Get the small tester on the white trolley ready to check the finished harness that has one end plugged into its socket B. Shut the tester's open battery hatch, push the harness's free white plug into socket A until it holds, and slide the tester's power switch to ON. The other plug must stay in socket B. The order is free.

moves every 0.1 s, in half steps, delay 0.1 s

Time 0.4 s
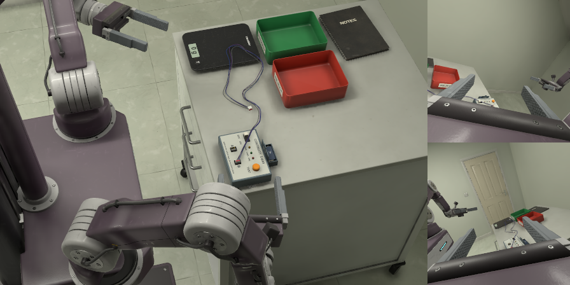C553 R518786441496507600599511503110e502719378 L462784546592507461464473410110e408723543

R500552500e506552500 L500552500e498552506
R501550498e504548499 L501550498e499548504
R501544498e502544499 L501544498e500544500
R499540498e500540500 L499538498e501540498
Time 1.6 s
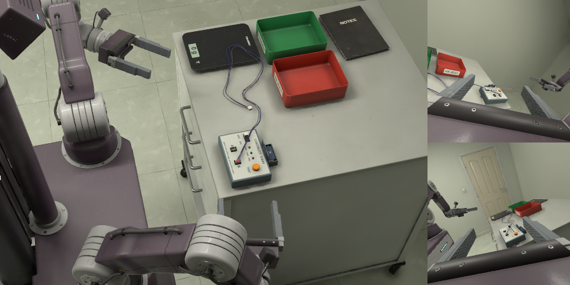C553 R518809441496507600599511503110e501744379 L462807547592507461464473410110e408748542

hold
hold
R500504515499498498460 L504500495501504504460
R500508535497494497460 L509500490500508508460
R500516561493490496460 L515502486499514516460
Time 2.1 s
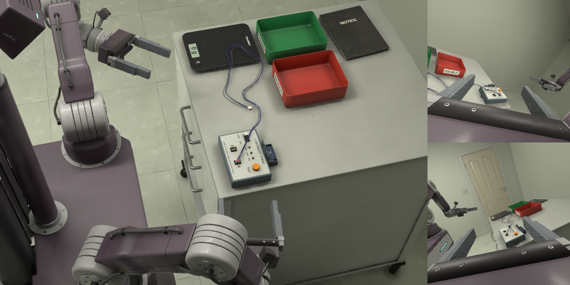C553 R518810444495508600599510505107e503744381 L463807546591509460463473411102e409746542

R501526580490488493460 L520502481499518523460
R500540588490488491460 L524502476501522525460
R498554587490488491466 L525502474502524528460
R499566584490488491500 L525502474504524528470
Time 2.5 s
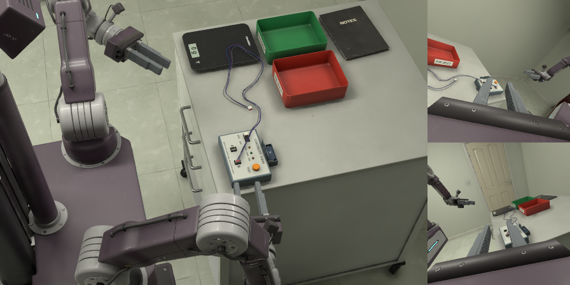C553 R518815458487514598599506512030e505746392 L466808543584521449457467416030e415742540

R499572577490488493500 L523502474504524528500
R500576569492490493500 L523502474506522527500
R500572561494492494500 L525504474508522528500
R499556544495494494500 L525504474511522526500
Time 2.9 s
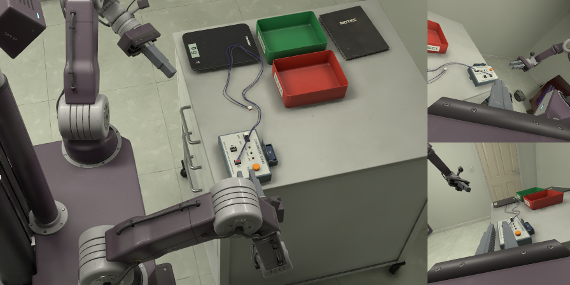C553 R518830475478521595598502522018e510756406 L472809537567539437451460423000e425737536

R500538527 L522504475513522527500
R500520513499500498500 L522504475513522525500
L524506476516522524500
L526506477518520522500
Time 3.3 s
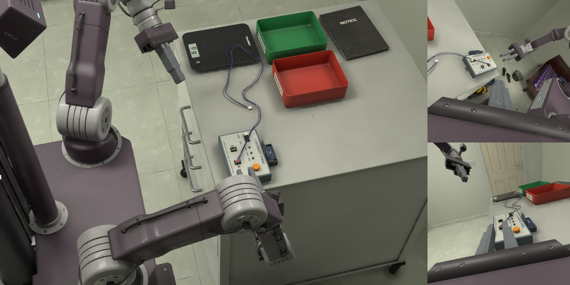C553 R518839483476523594597500525018e512764412 L477810532547556431447456428000e434733530

L526508477521520521500
L526510477523520520500
L525510479523520520500
L527512479524520516500
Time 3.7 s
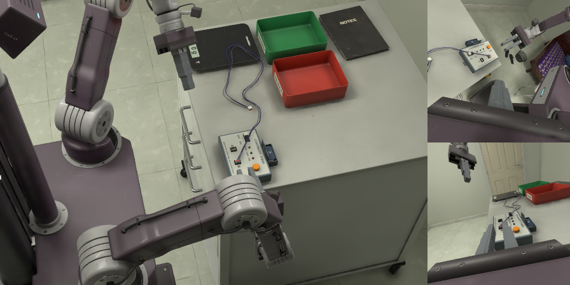C553 R518839483476524594597500525018e512764412 L484813527523574436443458430000e444729521

L529514480527520515500
L529516480528520511500
L531518480529520509500
L531520480530520505500
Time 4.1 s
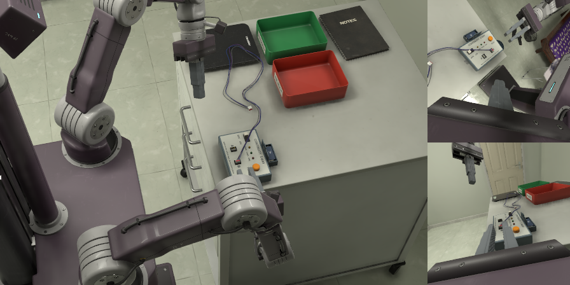C553 R518839483476524594597500525018e512764412 L489816524507585448437463431000e449728516

L533522481530520503500
L534522479529522501500
L537524480530522497500
L537524482530520492500
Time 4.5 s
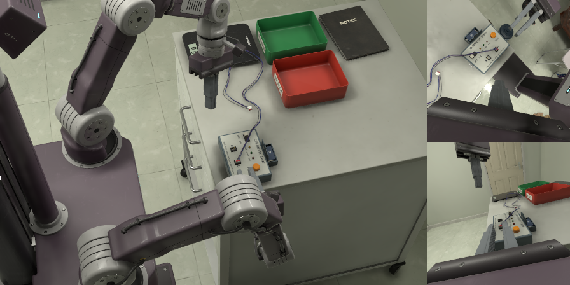C553 R518839483476524594597500525018e512764412 L497821520498594467428476436000e454726508

L537526482528520490500
L539528481527520487500
L542530479526522483500
L542530479525522480500
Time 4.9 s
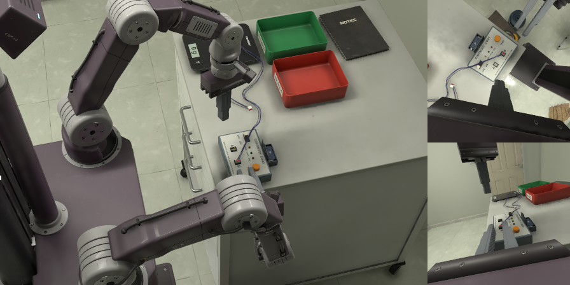C553 R518839483476524594597500525018e512764412 L505827516500599488417493444000e456726501

L542530479523522480500
L542530479520522477500
L542530477516522476500
L541528477514522475500
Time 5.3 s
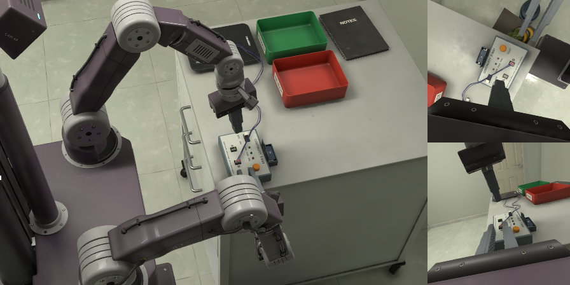C553 R518839483476524594597500525018e512764412 L515834512514599504410514459000e459726495

L537528480511520476500
L528522484508516481500
L518512489504510487500
L507504496
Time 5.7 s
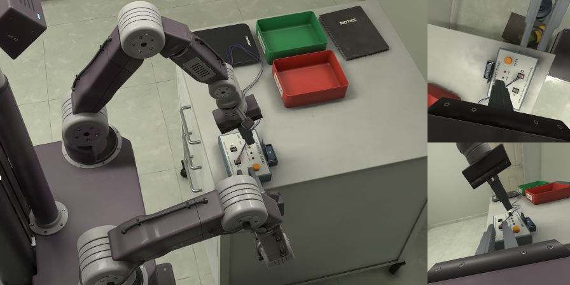C553 R518839483476524594597500525018e512764412 L524840507531595509409532476000e462727493

hold
L498500499
hold
L498498499500502500500
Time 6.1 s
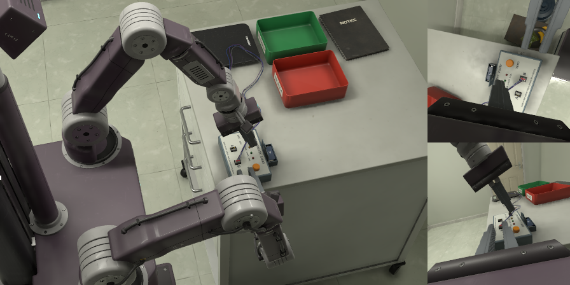C553 R518839483476524594597500525018e512764412 L524841507533594509409534476000e462727493

L498498499
R496498499
R496496499
hold
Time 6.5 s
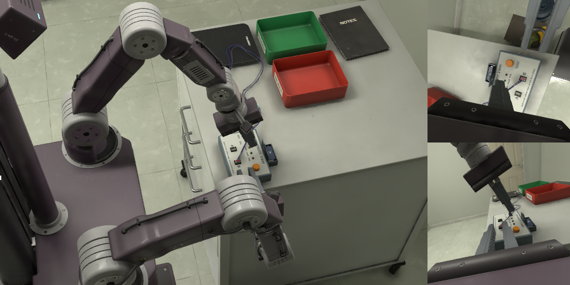C553 R518839483476524594597500525018e512764412 L524841507533594509409534477000e462727493

hold
hold
L504508501
L510522503501500498500
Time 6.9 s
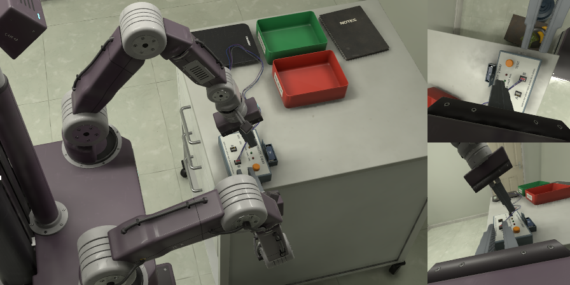C553 R518839483476524594597500525018e512763412 L524841507533594509409534477000e462727493

L519534508501500496500
L524538510
L532530510501498496500
L534518511
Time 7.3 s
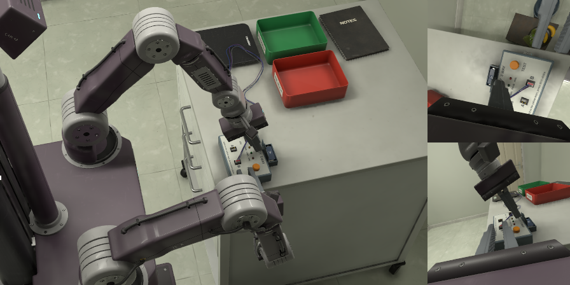C553 R518839483476524594597500525018e512763412 L529849508534594509409535477000e468732494

L534510511501500496500
L532508510
L527506506502500494500
L524506505
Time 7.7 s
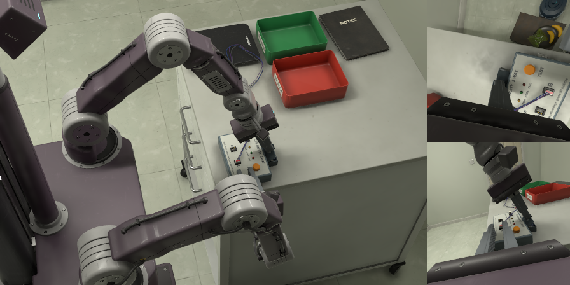C553 R518839483476524594597500525018e512763412 L537851511536593510410537477000e474737496

L518508503500500494500
L511508504
L506508502
L504508501
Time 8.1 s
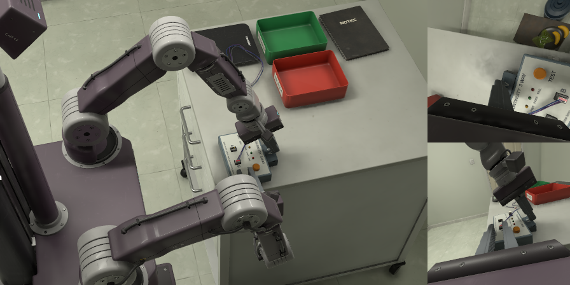C553 R518839483476524594597500525018e512763412 L540853511539592510411540477000e476740496

L500506500
L500504500
hold
hold
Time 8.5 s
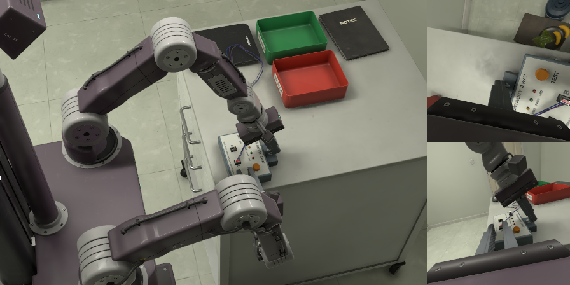C553 R518839482476524594597500525018e512763412 L541854512539591510411540477000e477741497

hold
L496492501
L489480503
L478464512
L464456522501500502500
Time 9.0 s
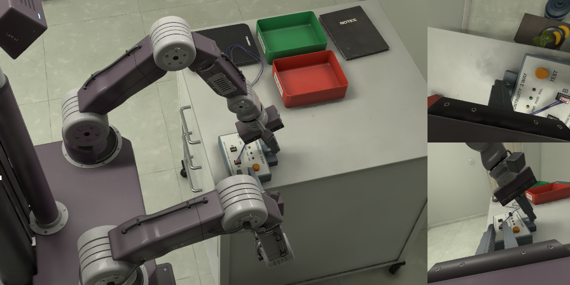C553 R518839483476524594597500525018e512763412 L540853512539592510411540477000e476739497

L449464537500500506500
L437476548498500508500
L432490550497500510500
L431502548496500513500
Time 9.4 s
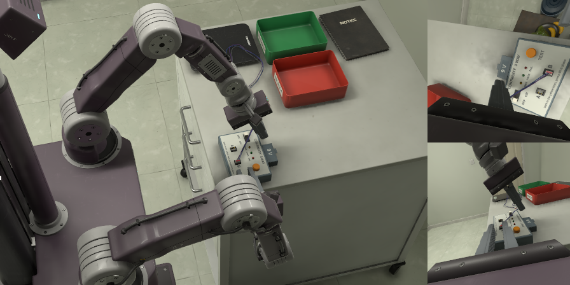C553 R518839482476524594597500525018e512763412 L530846519536593510410537477000e468733500

L441514536498500512500
L458520523500500508500
L475524507500500506500
L488522498
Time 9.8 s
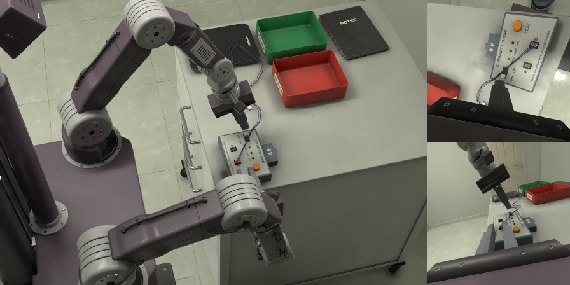C553 R518839483476524594597500525018e512763412 L519848527530595507408531476000e464732505

L497514489
L501504484
L501500482
L503498482
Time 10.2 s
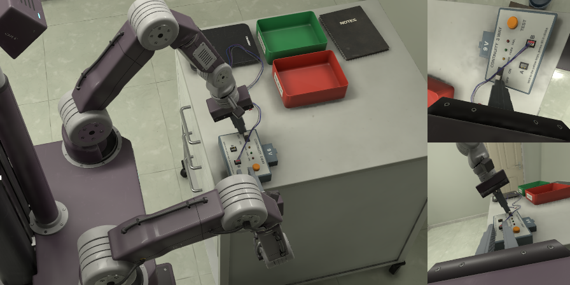C553 R518839483476524594597500525018e512763412 L518851525528596508407529476000e466733504

L503498484
L502498488
hold
hold
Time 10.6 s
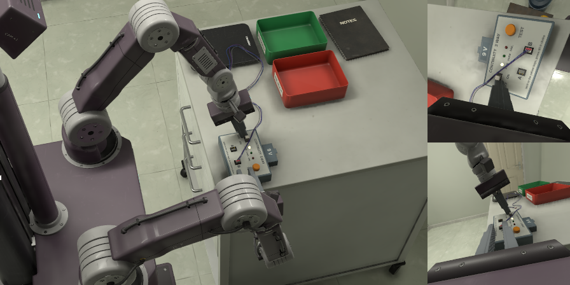C553 R518839483476524594597500525018e512763412 L518851522528596508407529476000e467733503

hold
hold
hold
L499496498
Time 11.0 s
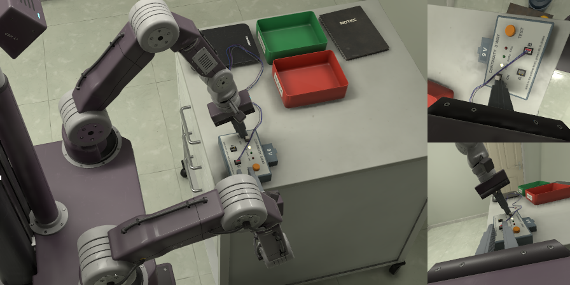C553 R518839483476524594597500525018e512763412 L518851522528596508407529476000e467733503

hold
hold
L498492501
L496486507500500500530
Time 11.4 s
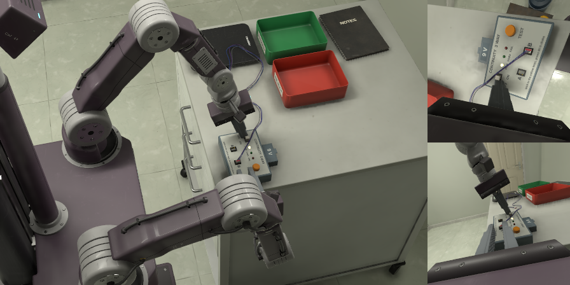C553 R518839483476524594597500525018e512763412 L518851522528596508407529476000e466733503

L498484520499498502500
L500486535500496506500
L506496550502492513500
L510508562504488520500
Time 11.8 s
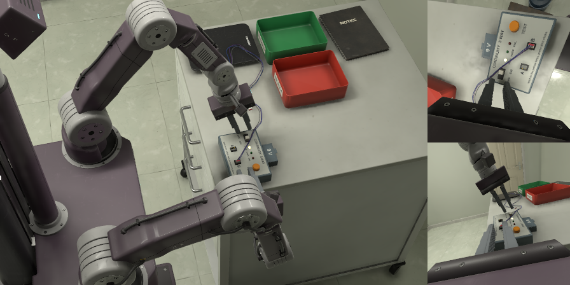C553 R518839482476524594597500525018e512763412 L518848528525597508407526474030e466733505

L514514569507486525500
R498500499 L516516572506484527500
R496504507 L514516569507484525500
R494508519 L514514563508486523500
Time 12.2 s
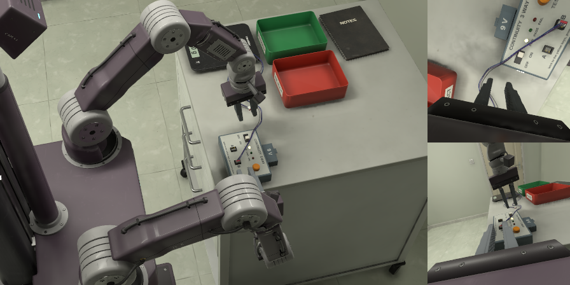C553 R518839483476524594597500524018e512763412 L521851540508599512406512467030e473742510

R489516534 L513512548505490516500
R488522545 L507508531503494511500
R488522545 L502502515503496505500
R488518538
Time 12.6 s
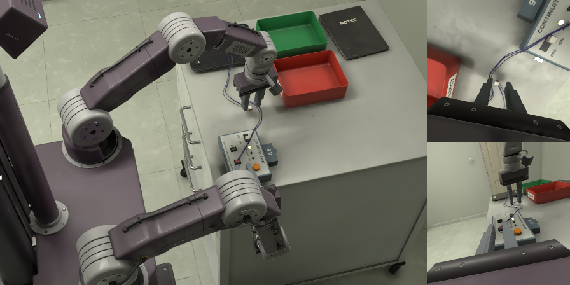C553 R516843491476524594597500525018e511768419 L524854552493599515409499459030e480755515

R490514526
R495508515
R498502508
hold
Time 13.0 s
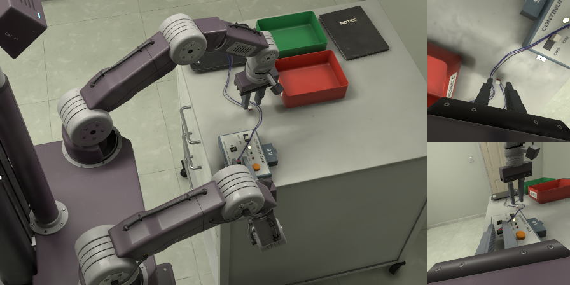C553 R515846496476524594597500525018e510770422 L524854552493598516409500459030e480755515

hold
hold
hold
R498500501 L498506493500498500487
R496502505 L497512491500496500500
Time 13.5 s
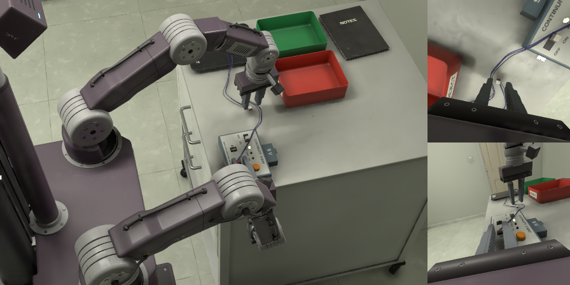C553 R515846497476524594597500525018e510770423 L524854552493598516409500458030e480755515

R495504509 L497518489500494500500
R495506511 L499520491
R495506509 L501518496
R498502506 L504514499
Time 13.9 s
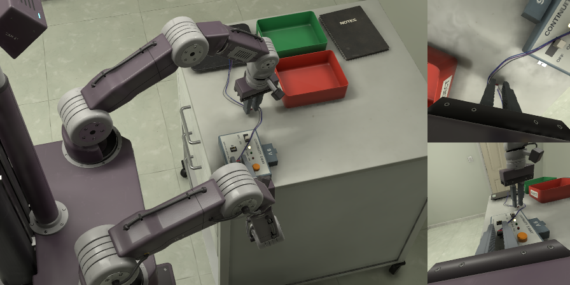C553 R514848499476524594597500525018e510771424 L524858550492598515410500456017e481756515

R498500501 L504508499
L502504499
L500500500
hold
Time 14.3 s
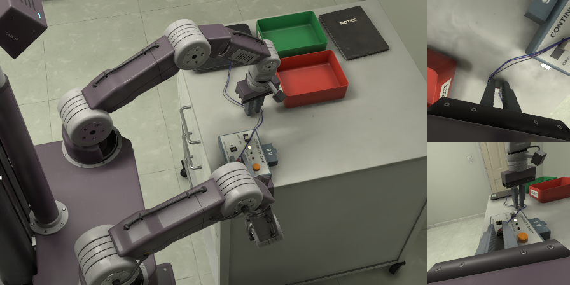C553 R514848499476524594597500525018e510772425 L525860550492599515410500456017e482759515

hold
hold
R501498498500500500482 L499498498500498500483
hold
R498498499
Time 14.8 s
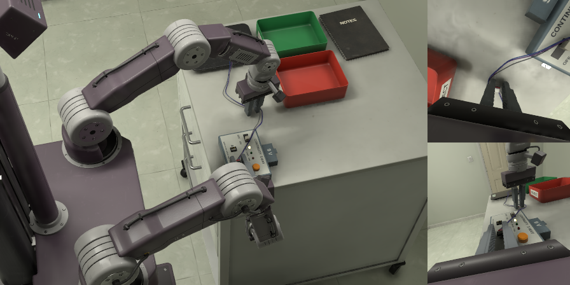C553 R514848499476524594597500525010e510772425 L525860550492599515411500455017e482759515

hold
hold
L498498499
hold
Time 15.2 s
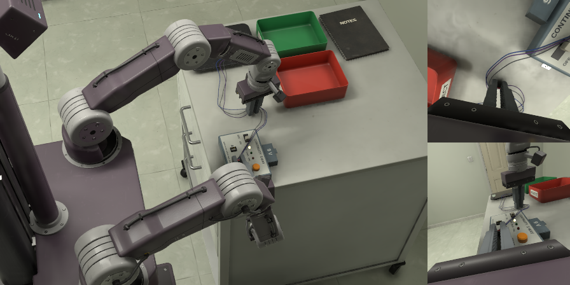C553 R514848499476524594597500524010e510772425 L525860550492599515411500455010e482759515

hold
hold
L497490495497502497500
L495482490491502495500
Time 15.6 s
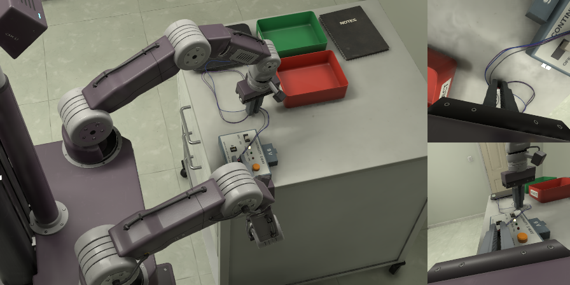C553 R514848499476524594597500524010e510772425 L525860550492599515411500455010e482759515

L489470482481502492500
L485460474471504491500
L485456468466504489500
L483458466464504487500
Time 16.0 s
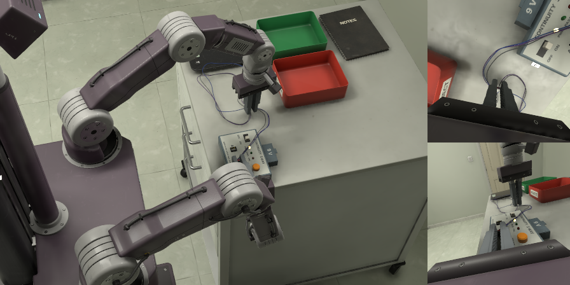C553 R514848499476524594597500524010e510772425 L523854546498600500409499458010e476752518

L482462463464504487500
L482466463464504487500
L483470461464504487500
L481474461464506487500
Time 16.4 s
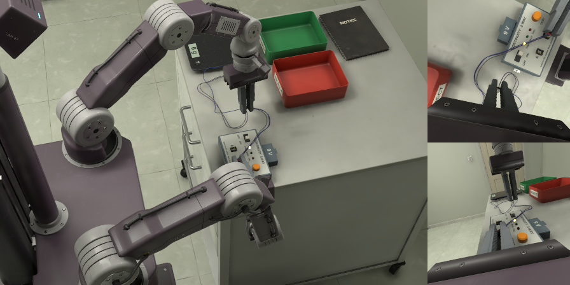C553 R514848499476524594597500524010e510772425 L520847540506597479408497460010e472748521

L479478460464506489500
L479482460464504489500
L481488461464504487500
L481490461464504487500
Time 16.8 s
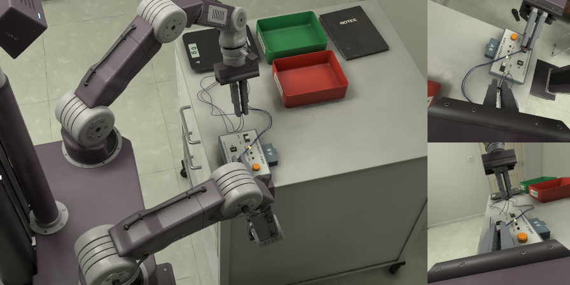C553 R514848499476524594597500524010e510772425 L516842532513588454407496465010e468748526

L479494460464506487500
L479496460464506487500
L479498460466504488500
L479498460466504488500
